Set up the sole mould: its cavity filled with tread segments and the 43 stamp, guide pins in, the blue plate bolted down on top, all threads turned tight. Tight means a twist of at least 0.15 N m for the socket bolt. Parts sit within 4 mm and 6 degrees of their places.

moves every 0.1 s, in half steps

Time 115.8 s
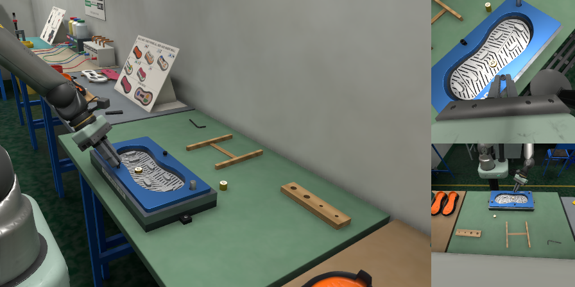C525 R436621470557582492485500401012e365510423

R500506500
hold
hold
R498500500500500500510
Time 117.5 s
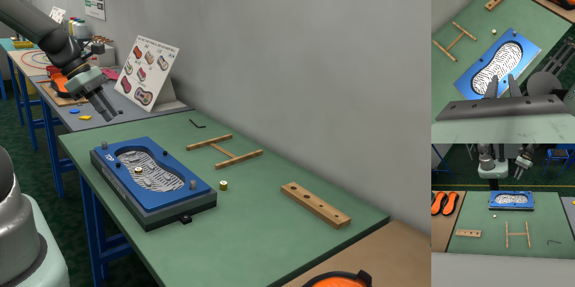C525 R436585470557582492485501401022e374491403

R500466500
R500488502
hold
hold
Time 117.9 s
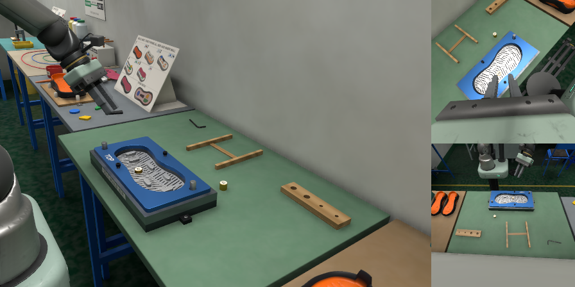C525 R436582470557582492485501401022e375489401

hold
Re512494498
Re530486499
Re540482497
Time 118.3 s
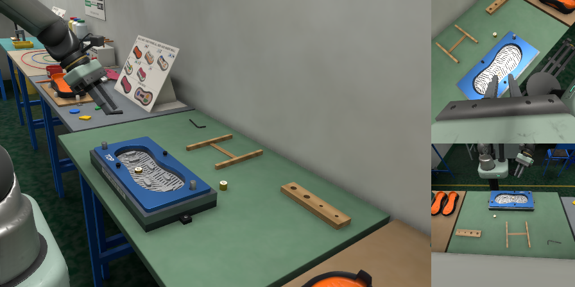C525 R436582470557582492485501401022e378488401

Re540484497
Re536488499
hold
hold
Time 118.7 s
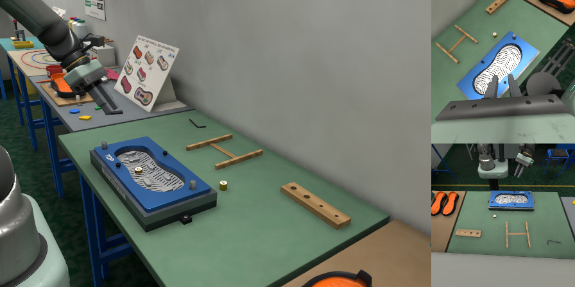C525 R436582470557582492485501401022e385485401

hold
hold
B500501500
B501505500
B501513500
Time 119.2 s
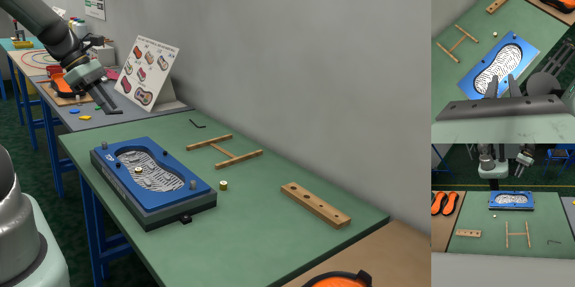C525 R436582471557582492485501401022e385485402

B500522500
B500531500
B501539500
B502546500
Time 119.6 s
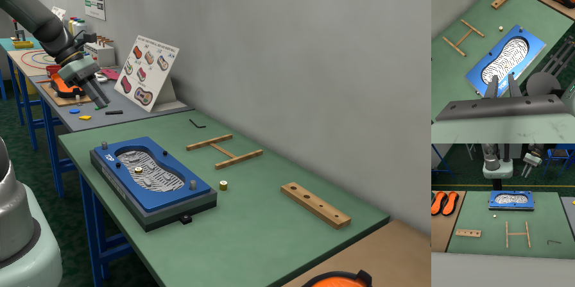C525 R427582483557582492485501401022e377485412

B501553500
B501558500
B502563500
B501566499
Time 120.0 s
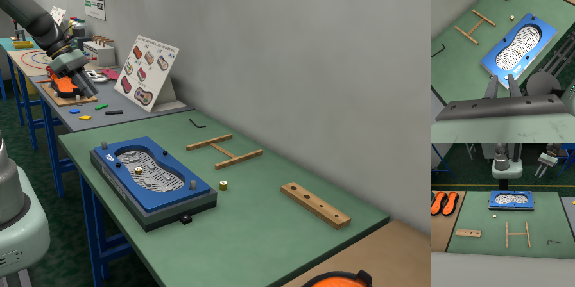C525 R412582505557582492485501401022e363485433

B501568499
B502568500
R502500500 B502568500
B501567500
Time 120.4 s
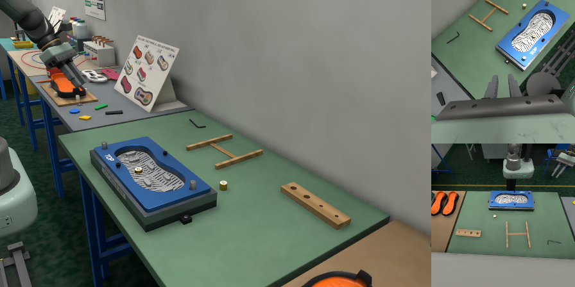C525 R395582530557582492485501401022e346485457

B501564500
B502560500
B501554500
B501549500
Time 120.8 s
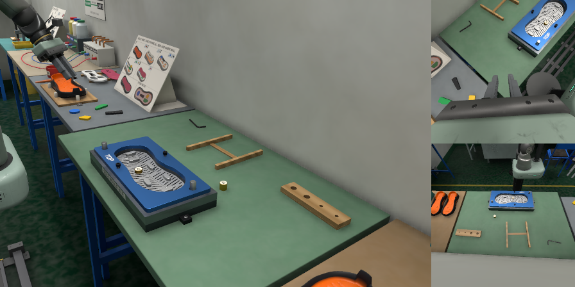C525 R380582551557582492485500401022e331485479

B501542500
B501534500
B501526500
B500517500
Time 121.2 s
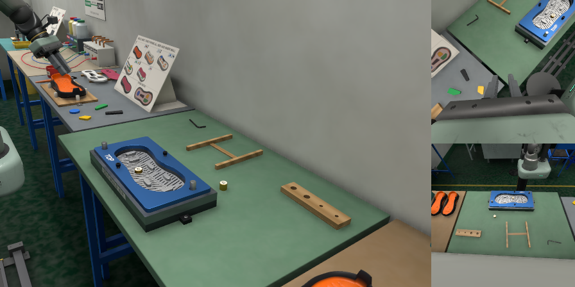C525 R372582562557582492485500401022e322485492

B500508500
hold
hold
hold
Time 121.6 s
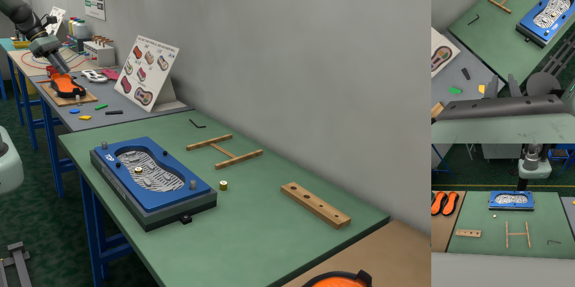C525 R372582563557582492485501401022e321485494

hold
R506500502500494502500
R516500504500486506500
R538502511500466514500
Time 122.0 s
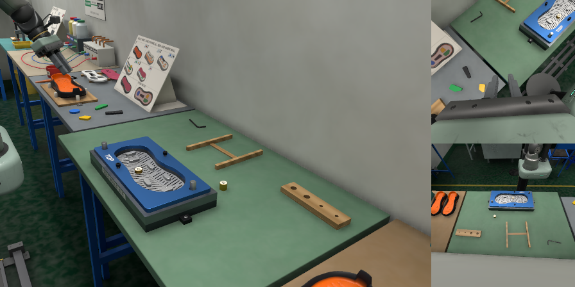C525 R374582564555583496493500400022e323484493

R558504515500444520500
R566502517498436524500
R562502517496438524500
R560502515494438522500
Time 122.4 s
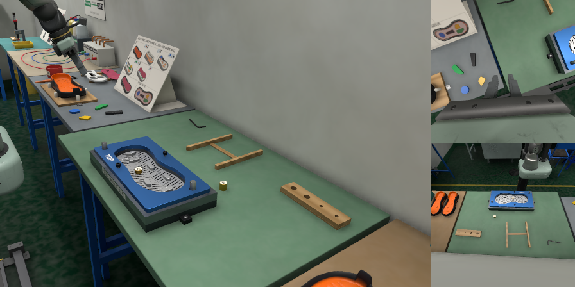C525 R386583567539591514533500406022e338480488

R562500513490438520500
R562500511486438520500
R562502511484436518500
R570502509482430518500
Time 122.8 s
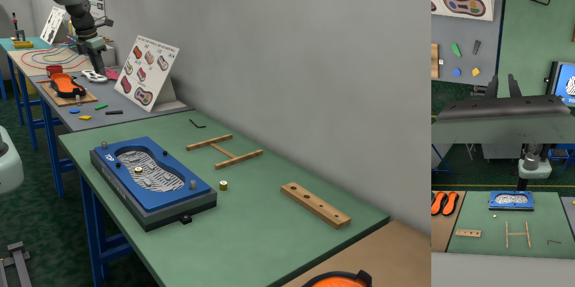C525 R402583570515597517577499436022e350481492

R578502508476424518500
R588502508472416513500
R594500506468410509500
R600504506466410503500e567560575
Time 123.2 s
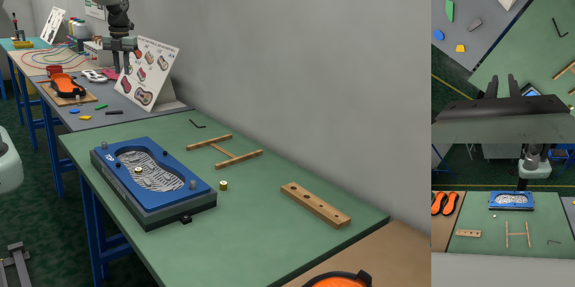C525 R419583571500600501599500487022e366489506

R604512506466410497500e559566571
R606532506468408491500
R608554508468408485500
R610574512472410479500
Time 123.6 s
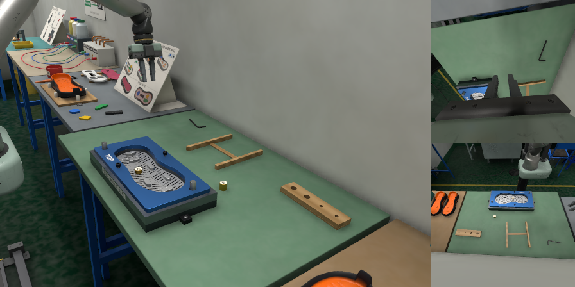C525 R445592573516596478580501560022e379504520

R612586516477410474500
R614590518481408470500
R614590522485408466500
R612590526493408464500
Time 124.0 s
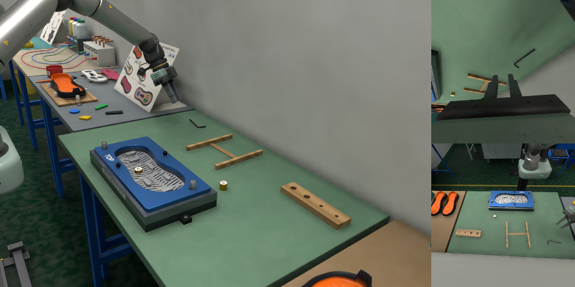C525 R470612577549586487524501597022e386516527

R607588528499408464500
R595574528503416468500
R577558528507426472500
R550536519506448480500
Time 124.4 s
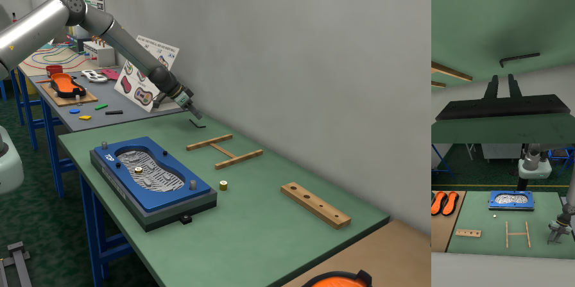C525 R488626582564574518472501596022e393526530

R524516510506470490500
R506502506504486496500
R502500502
hold
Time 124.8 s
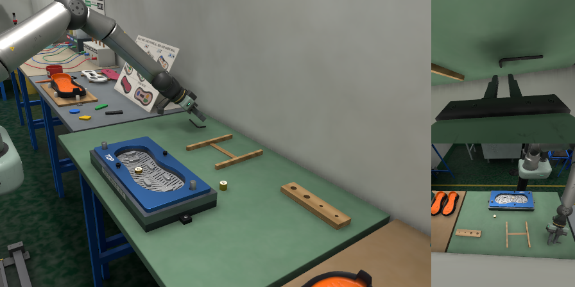C525 R492628584564571529459500591022e394529531

hold
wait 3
R502498498
hold
hold
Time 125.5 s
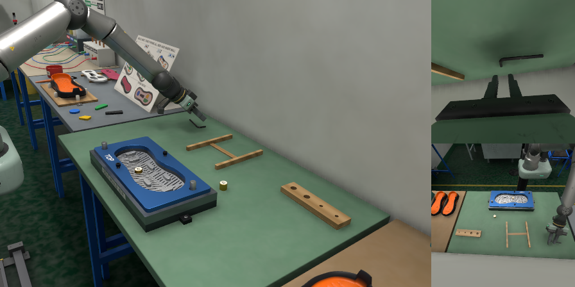C525 R492628583564571529459500591022e394529531

hold
R498514496500502500500
R496528492
R498534494
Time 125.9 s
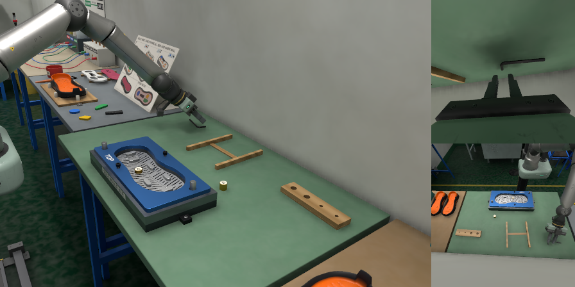C525 R492630583564571529459500591022e393531533

R500530498
R500522500
R500514500
hold
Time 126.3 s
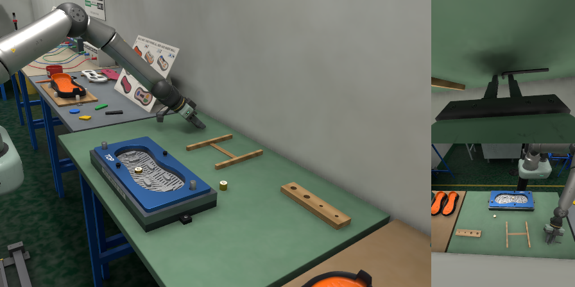C525 R492636582565571529460500591022e392535535

R500502500
R500502500500500500478
hold
hold
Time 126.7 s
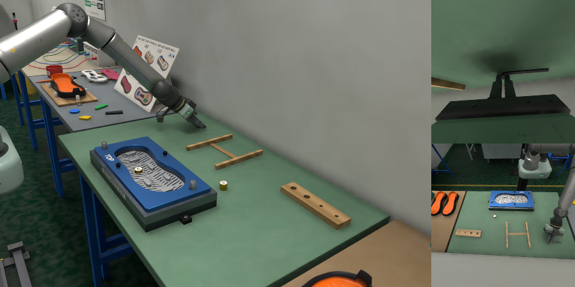C525 R492636582565571529460500591006e392535535

hold
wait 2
R500494500
R498480496500502500500
R490448478498512504500
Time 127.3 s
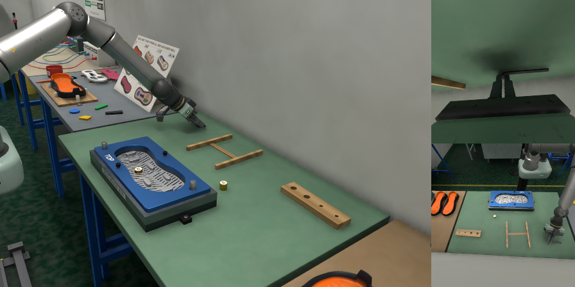C525 R491634582565571528460500592006e391534535

R481420456496522510500
R468406419496540520500e501390426
R452412389495556528500e494392420
R438438373497564532500
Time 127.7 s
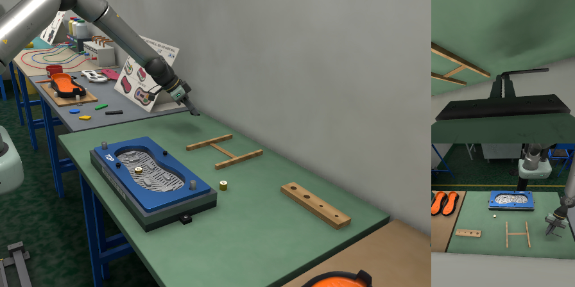C525 R484616566560579508487499599006e390512521

R435468365499568534500
R433490365503570536500
R433500367509570536500
R433502369513570534500
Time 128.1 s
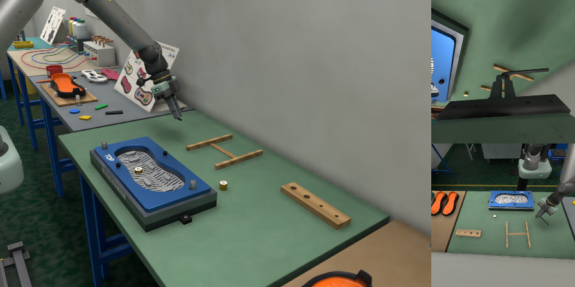C525 R470612537536592486538499592006e390500507

R433502371517570530500
R432502375521570528500
R434502379523568526500e498464422
R442502391524562520500
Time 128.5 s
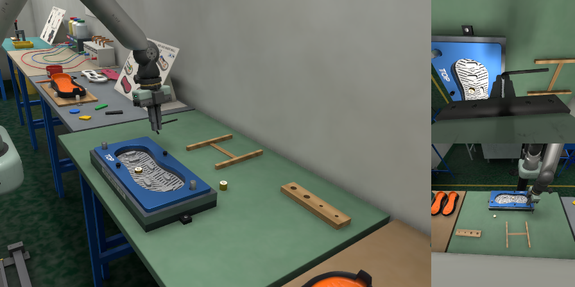C525 R457612513512599488575499566006e390491490

R452500409522552514500
R469500439514536510500
R485500470508518506500
R494500490502508502500
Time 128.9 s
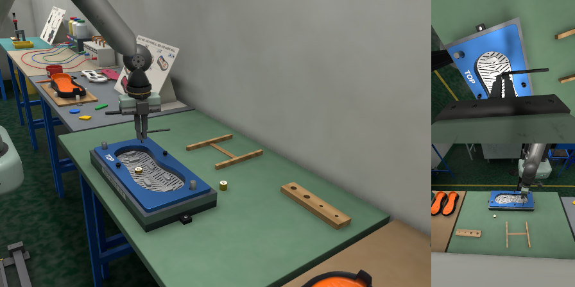C525 R448613496500600500593500537006e389487480

hold
R500500500
hold
hold
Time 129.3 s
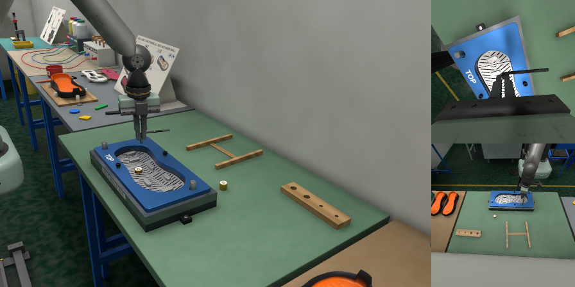C525 R448612495500600500593500536006e389487480

R498500496504500500500
R496500490510502502500
R489500474522508508500
R481500458532512513500
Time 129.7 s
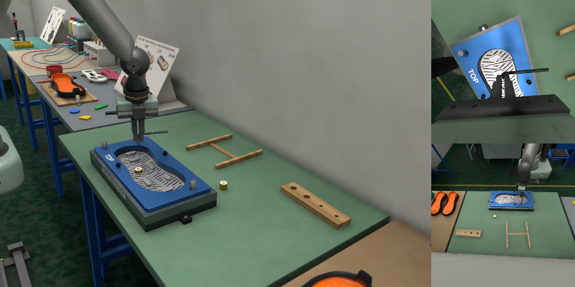C525 R447613493497600508594500533006e390486475

R477498446544514515500
R473496439552516515500
R473494435554518513500
R475496438554518511500
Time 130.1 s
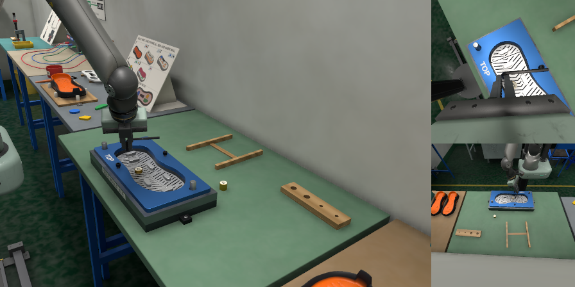C525 R440612478491587548598500520006e393486456

R479508444550516509500
R483518452542514507500e541536431
R489518468526508505500
R494512484514504502500
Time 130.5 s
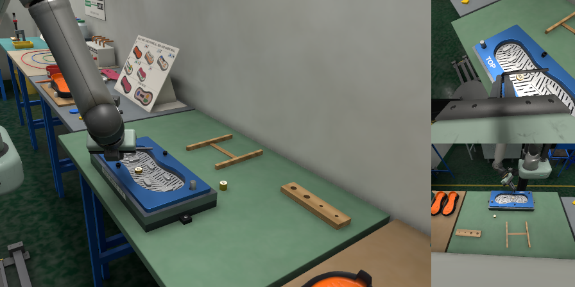C525 R437615469492571569599500512006e400493441

R498506494
hold
hold
R498504500
R496508500498502500500
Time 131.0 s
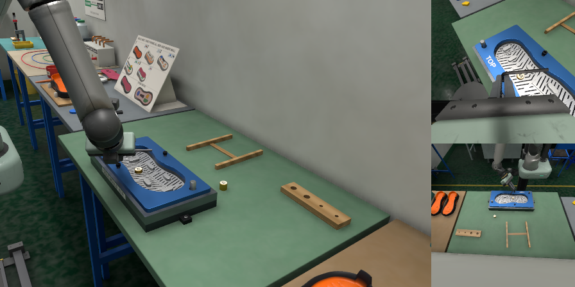C525 R437616469492571570599500511006e401494439

R498508502
R500506502
R500506500
R500504500
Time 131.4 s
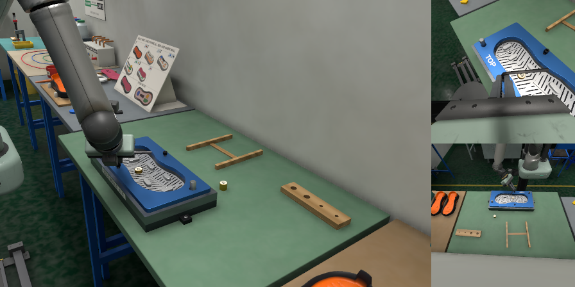C525 R437617469493571570599500510006e402494439

R500504500500508500500
R500504498500516500500
R500502498
R500502498
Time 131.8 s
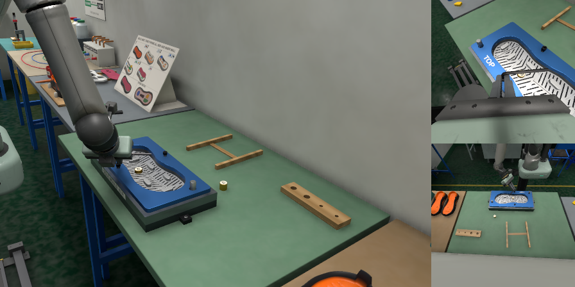C525 R437618469498571571600500503006e401494438

R500502500498498500500
hold
hold
R500502498500500500515
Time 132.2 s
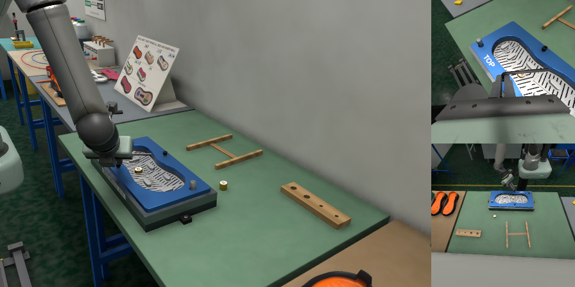C525 R437618469497571570600500504006e401494439

hold
R500500500
hold
R500496496
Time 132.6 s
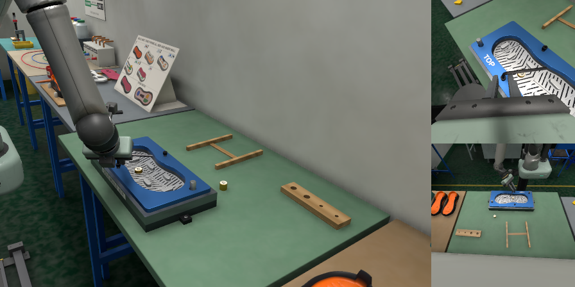C525 R437618469497571570600500504021e402494439

R500488488
R500480480
R500476476
R503474474
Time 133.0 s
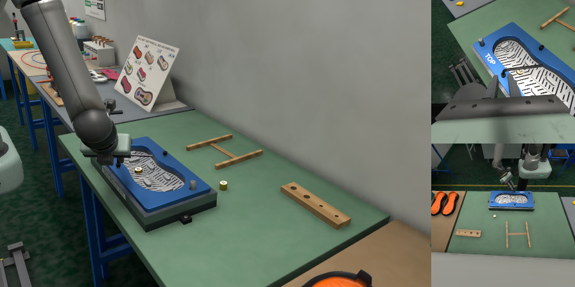C525 R437614465497571570600500504021e399492438

R503472474
R496480480496500500480
R486494490490500500500
R468506507478500500500
